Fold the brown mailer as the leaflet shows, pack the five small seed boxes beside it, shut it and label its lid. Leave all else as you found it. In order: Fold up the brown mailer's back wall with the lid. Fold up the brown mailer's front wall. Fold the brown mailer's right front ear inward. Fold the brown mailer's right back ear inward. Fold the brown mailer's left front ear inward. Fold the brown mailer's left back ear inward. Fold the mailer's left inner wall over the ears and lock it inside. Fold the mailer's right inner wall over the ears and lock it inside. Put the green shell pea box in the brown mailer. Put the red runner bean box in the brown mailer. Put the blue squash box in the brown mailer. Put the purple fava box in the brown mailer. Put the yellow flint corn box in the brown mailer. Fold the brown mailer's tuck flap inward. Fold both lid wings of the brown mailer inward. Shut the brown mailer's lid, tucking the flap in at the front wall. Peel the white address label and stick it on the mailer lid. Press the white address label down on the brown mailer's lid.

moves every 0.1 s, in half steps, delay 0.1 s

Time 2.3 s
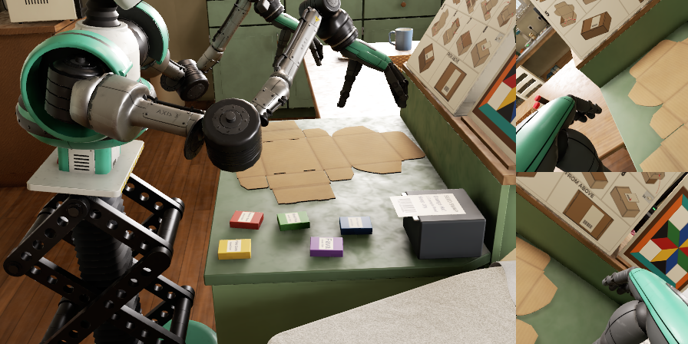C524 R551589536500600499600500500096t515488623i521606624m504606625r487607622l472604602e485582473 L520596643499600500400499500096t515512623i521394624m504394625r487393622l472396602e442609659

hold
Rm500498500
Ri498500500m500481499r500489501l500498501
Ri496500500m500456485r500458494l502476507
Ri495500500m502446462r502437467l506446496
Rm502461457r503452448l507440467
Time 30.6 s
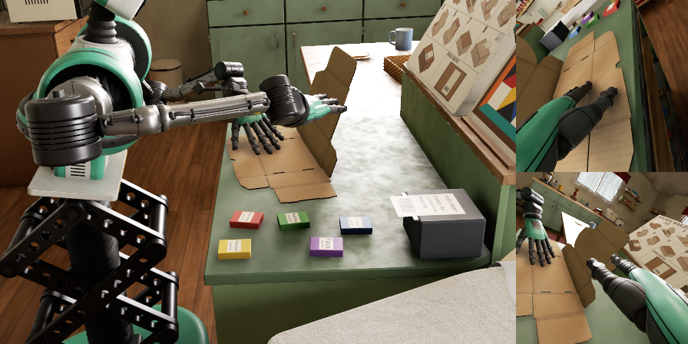C524 R513601517503591540543462582047t569588587i534644596m506657598r477648594l451623583e428565444 L485645610503600496453506588049t568412587i534355594m506342597r477352593l451376582e410627678

Lt498501501i500499498m502528525
Li500499497
L500528500
L506528489t497500501i500498497
L511528481i500498496
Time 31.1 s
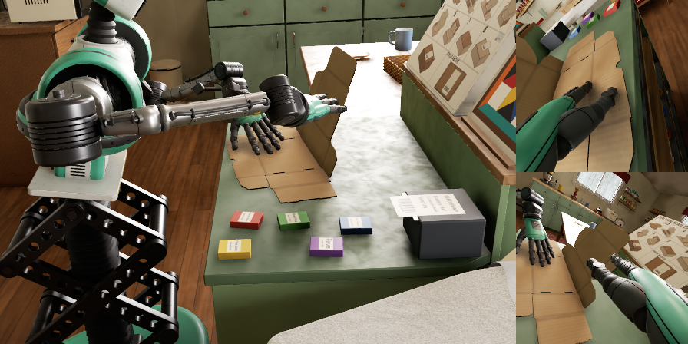C524 R513601517503591540543462582047t569588587i534644596m506657598r477648594l451623583e428565444 L485645610504600496453506588049t568413587i534355594m506343597r477352593l451376582e410628678

L511530475t499499501i500498495m501526523
L509530481i500498497m500525523
L503530490t500499500i500499498
Lt502501500i500499499m499524522
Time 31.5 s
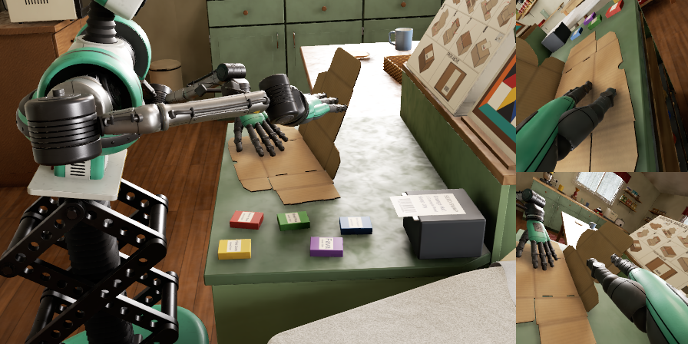C524 R513601517503591540543462582047t569588587i534644596m506657598r477648594l451623583e428565444 L487645606505600495452507588047t566412587i534355594m508344599r477352593l451376582e413629676

hold
Lm498524522
L498508500t502501500m498523521
L498480500t502500499
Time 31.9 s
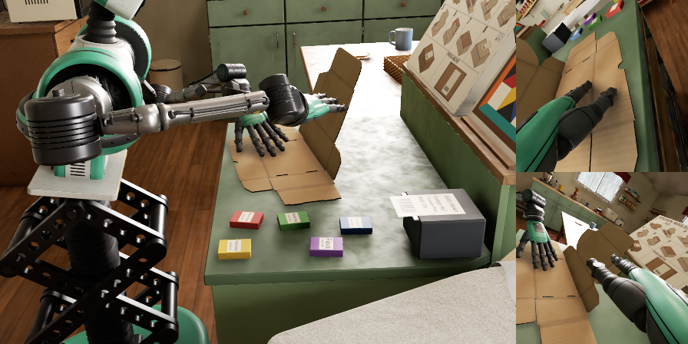C524 R513601517503591540543462582047t569588587i534644596m506657598r477648594l451623583e428565444 L488645606505600495452507588048t567412587i534354593m507344599r477352593l451376582e414630676

Ri500502497 L498452502t501500499
L495432507m499517514
L488414519m499508506
L478404527m500487489
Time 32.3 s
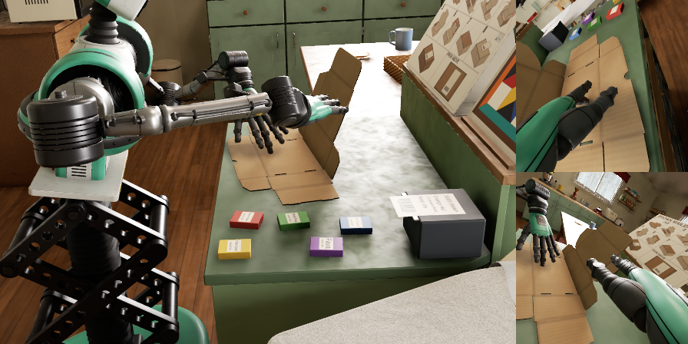C524 R514602516503591540543462582047t569588587i534644596m506657598r477648594l451623583e428565444 L487636606500600501453499588038t569412586i534354593m505364618r477352593l451376582e422627675

L481428524m501481483
L490468513m501484484
Lm500491489
hold
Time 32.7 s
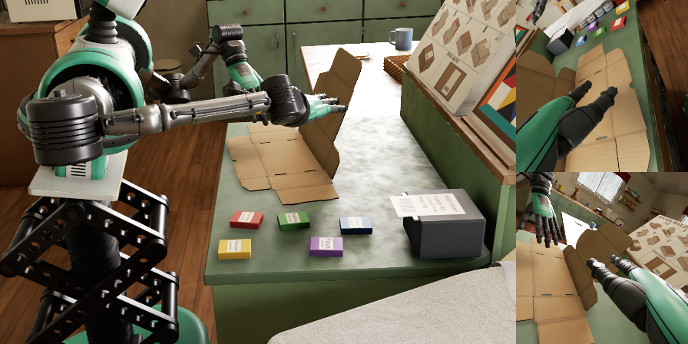C524 R514601517503591540543462582047t569588587i534643597m506657598r477648594l451623583e428565444 L484621610499600503453497588047t569413586i534354593m506348603r477352593l451376582e427622677

hold
B496497500
Lm500499500 B486491500
B475484500
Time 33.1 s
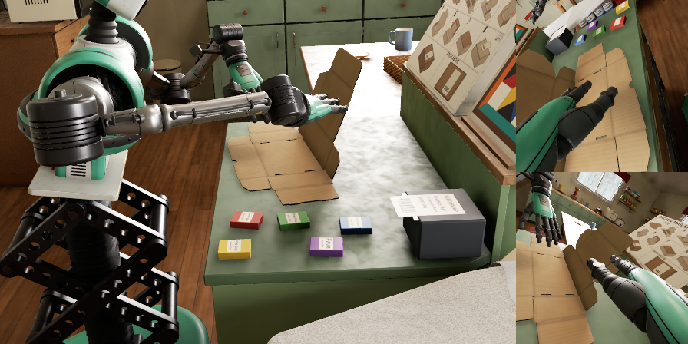C524 R514602517503591540543463582047t569588587i534643597m506657598r477648594l451623583e427565444 L484621610498600503453497588049t569413586i534354593m505344597r477352593l451376582e427622677

B469479499
B469478499
B475483499
B485490500
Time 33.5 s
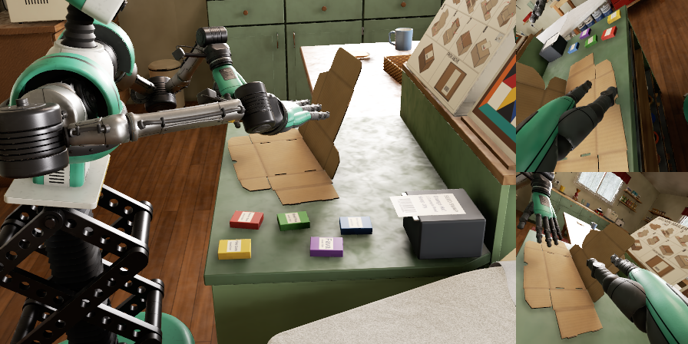C524 R502601506503591541543462582047t569588587i534643597m506657598r477648594l451623583e417565434 L472621600499600503453497588049t569413586i534354593m505343597r477352593l451376582e416622667

L507504507
hold
hold
hold
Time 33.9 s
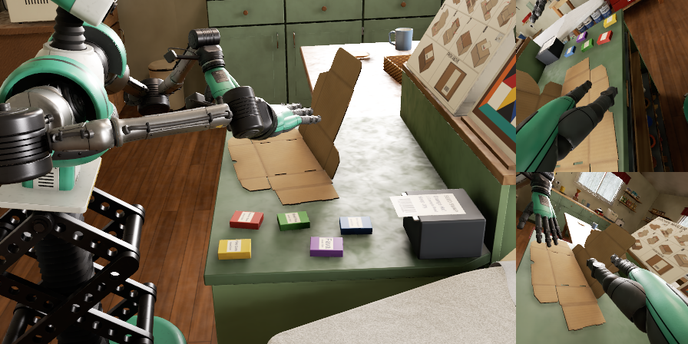C524 R500602504503591540543462582047t569588587i534643597m506657598r477648594l451623583e414565431 L470621598498600503453497588049t569413586i534354593m505343597r477352593l451376582e413622665

hold
Lt501503503i499502503m500501501
Lt505525517i497511513m500506507r501511511l501502503
Lt491558533i493525523m501524520r505549527l505521517
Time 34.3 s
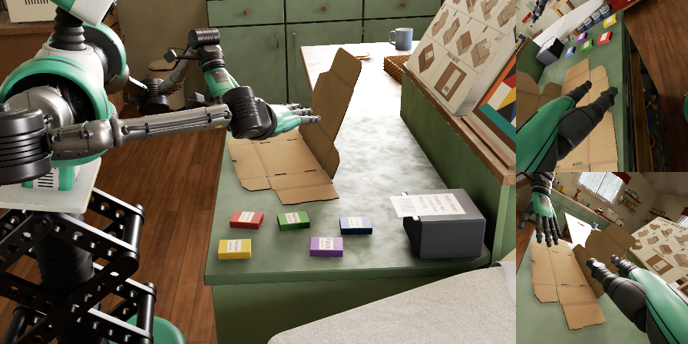C524 R499602504503591540543462582047t569588587i534643597m506657598r477648594l451623583e413565431 L469621597498600503453497588049t569413587i534354594m505343598r477352593l451376582e413622664

Lt458582533i491534525m501536522r511591509l519562518
Lt446572518i494524516m501538517r511590462l526578485
Lt462540504m500525508r507551450l519556459
Lt485519497i499507503m500513503r502513468l512519463
